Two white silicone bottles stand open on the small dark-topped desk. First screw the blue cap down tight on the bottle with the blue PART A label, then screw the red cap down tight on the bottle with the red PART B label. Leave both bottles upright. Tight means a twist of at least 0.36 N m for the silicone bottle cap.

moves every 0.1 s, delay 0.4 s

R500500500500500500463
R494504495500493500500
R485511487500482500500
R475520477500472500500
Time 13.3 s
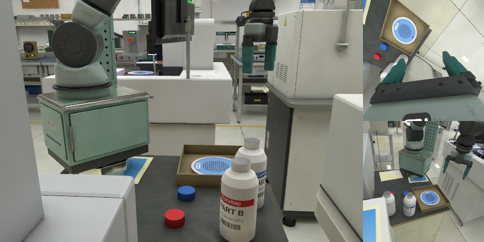C516 R555529471500600500576500565094e483434465

R466526469500465500500
R460530464500460500500
R459530463500459500500
R459531463500459500500
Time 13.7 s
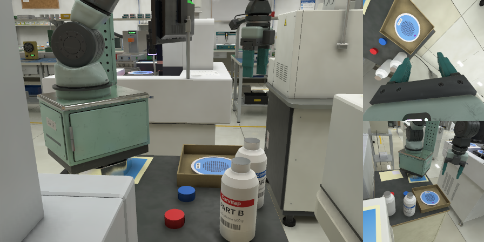C516 R551533467500600500563500578061e481433463

R459531463500459500500
R459531464500460500500
R460530465500460500500
R460533464499459501500
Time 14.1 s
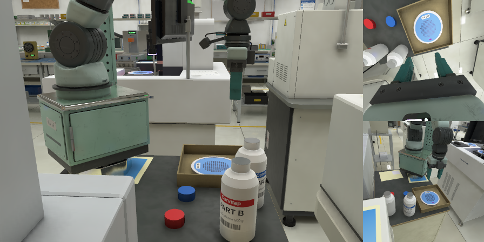C516 R534546451500600500508500600057e476430453

R462536466499459500500
R468543471500464500500
R475551478500472500500
R485545487499483500500
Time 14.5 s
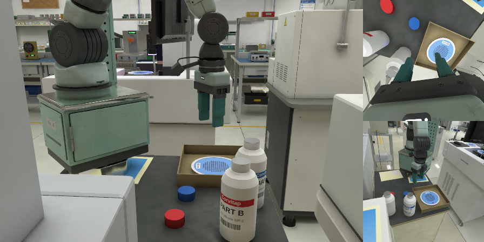C516 R516560435500600500449500586057e473431440

R493532494
R499519498499499500500
R500508499
R500503499
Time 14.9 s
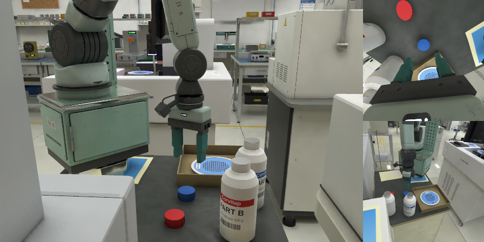C516 R503580424500600501415500552057e480441426

hold
hold
R500502500
R500514500
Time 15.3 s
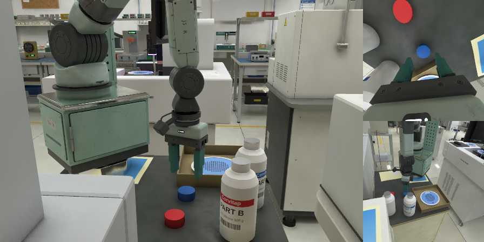C516 R502587423500600500413500549057e488448427

R500526500
R500530499
R500528499
R500519500
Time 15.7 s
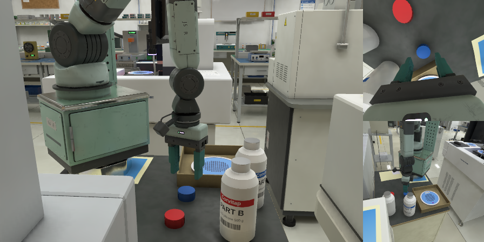C516 R502588423500600500413500550057e489448427

R500511500500500500460
R500505499500500500460
R500502500500500500460
hold
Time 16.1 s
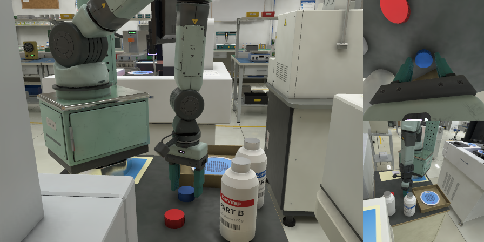C516 R502601423500600500413500549057e501461429

R500499500500500500460
R500499500500500500490
R500497500500500500490
R500486500500500500490
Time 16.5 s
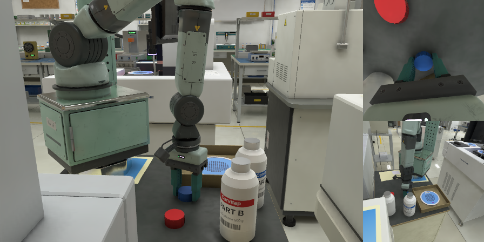C516 R502603423500600500413500549044e502463428

R500472500
R502457500
R505446500500499500500
R513442499500491500500
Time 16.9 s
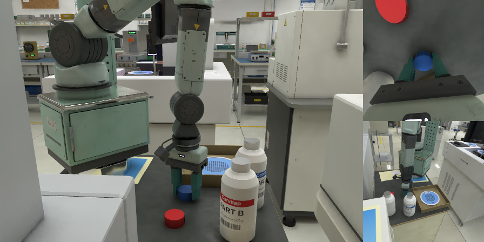C516 R502601423500600500413500549044e501462428

R521444498501482501500
R530451497501475501500
R539455497500469500500e477491492
R548462497500467500500e493501492
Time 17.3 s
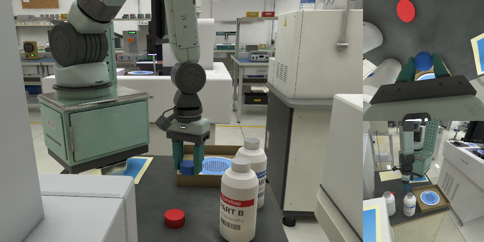C516 R504581423501600499412501547044e486446426

R551470496501467500500e504510487
R544480497501467500500
R534487498500468499500
R523492498500473499500
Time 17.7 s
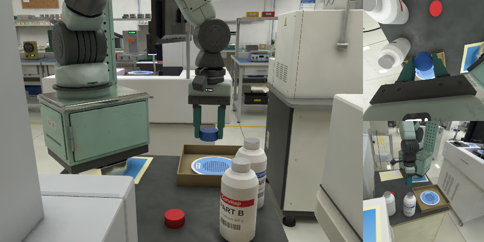C516 R518560421500600499400500509044e469437422

R513496499500481500500
R506500499500490500500
R502504500500497500500
R500505500
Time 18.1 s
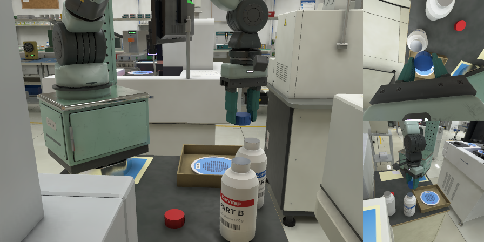C516 R536551420500600500408500461044e472441416

R500503500
R500501500
hold
hold
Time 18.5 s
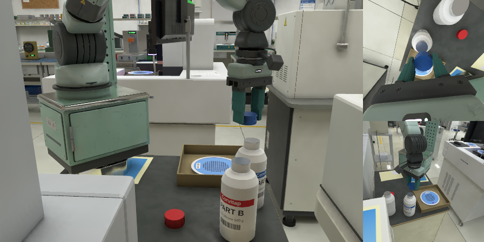C516 R538552420500600500414500449044e473444414

R503505496
R506511491
R506514491
R505514494
R503512496
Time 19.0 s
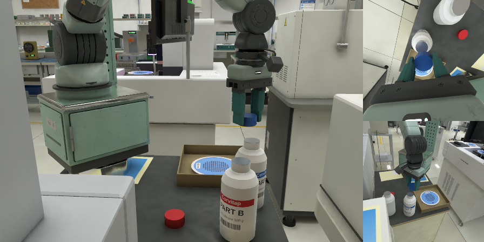C516 R538553420500600500414500449044e473444414

R501510498
R501508499
R500508500
R500509500
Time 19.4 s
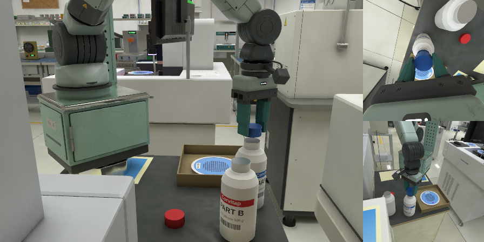C516 R540559416500600500414500449044e477449411

R500510500
R500509500
R499507500
R499504500
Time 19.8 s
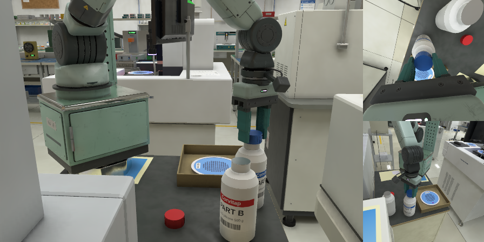C516 R541562416500600500414500450044e478451410

hold
hold
R499504501500521500500
R499504501500542500500
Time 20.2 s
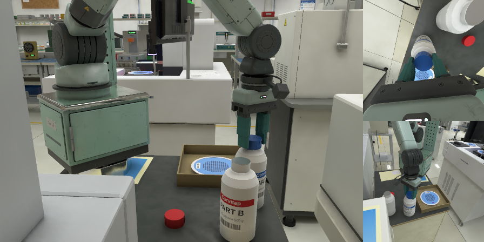C516 R541565416500600500414500449044e480453410

R499504501500549500500
R499504501500549500500
R499504501500549500500
R499504501500550500500
R499504501500551500500
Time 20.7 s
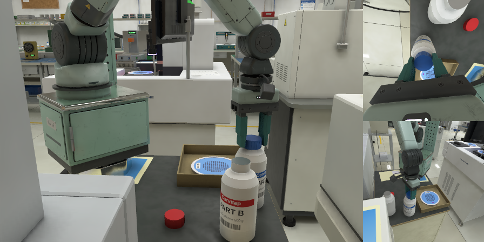C516 R541565416500600500401500488044e481451413

R499504501500550500500
R500504501500549500500
R500504501500550500500
R500504501500551500500
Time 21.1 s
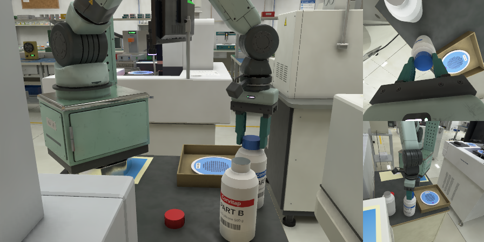C516 R540565416500600500419500559044e484448420

R500504501500550500500
R500504501500550500500
R500504501500550500500
R500504501500551500500
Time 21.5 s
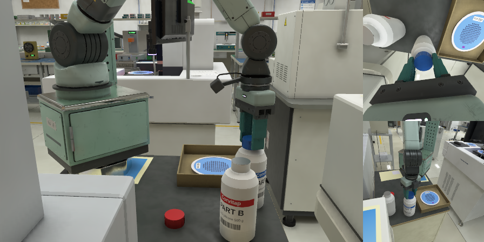C516 R540565416500600500481500598044e487446427

R500504501500550500500
R500504501500551500500
R500505501500550500500
R500505500500550500500
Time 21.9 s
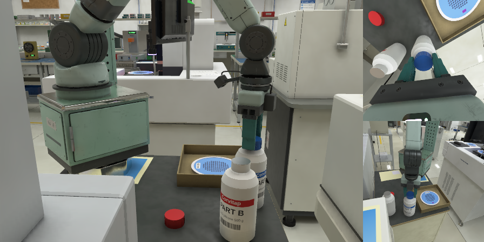C516 R540565416500600500553500585044e490445435

R500504500500550500500
R500504500500551500500
R500504500500548500510
R500504500500529500509
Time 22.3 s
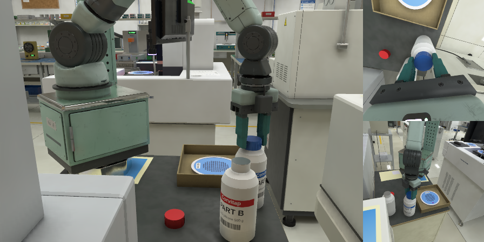C516 R540566416500600500597500526044e493446442

R500504500500510500500
hold
R500498500
R500487500
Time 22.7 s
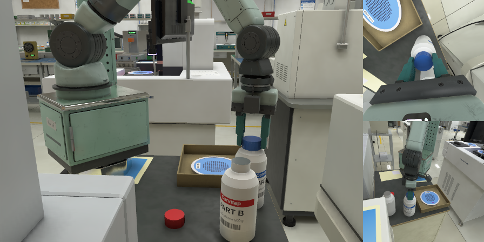C516 R541566416500600500591500458050e496447449

R500478500
R501483500
R500495500500500500477
hold
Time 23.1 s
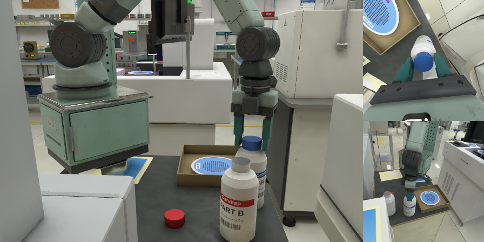C516 R540566416500600500589500454053e497447449

hold
hold
hold
hold
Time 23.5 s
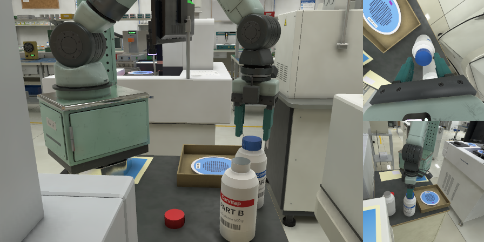C516 R541560416500600500589500454043e494444450

hold
R499505500
R499509500
R499509500
R499511501
hold
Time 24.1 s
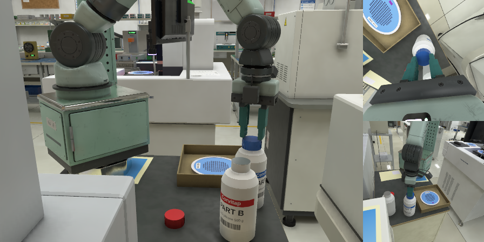C516 R541561416500600500589500454030e494444450

hold
R498513501500517500500
R497514501500532500500
R497514501500530501500
R497514501500522501500
R497514501500519501500
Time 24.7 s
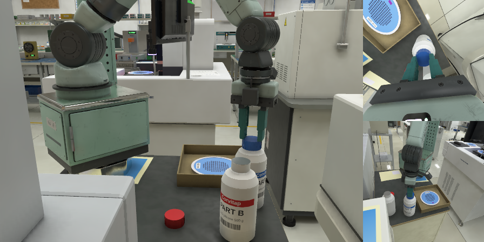C516 R540561416501600500587500452030e494445450

R497514501500517501500
R497514501500513501500
R497514502500509501500
R497514502500508501500
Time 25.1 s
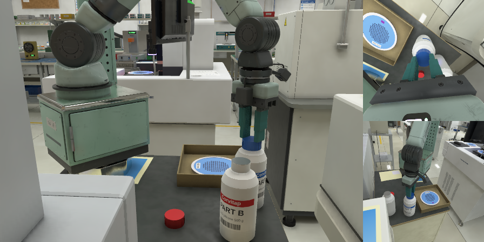C516 R540561416501600500559500419030e496446454

R500500500500498500500
hold
hold
R500501500500501500500
